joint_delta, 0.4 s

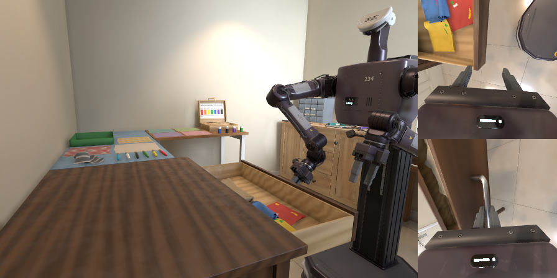R joints 84 8 -145 113 -51 -70 107, 388 -107 40, 72 1 -70, -70 -1 -72, 10. L joints -18 8 -10 139 20 -104 -98, 365 196 179, 26 -7 -96, -97 1 -26, 70. Torso joints 650. Base. Camera 1132 690 451, -38 -91 -17, -92 39 0

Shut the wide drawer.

R543504470448644551376490 L502499501498500499499500 B500500500
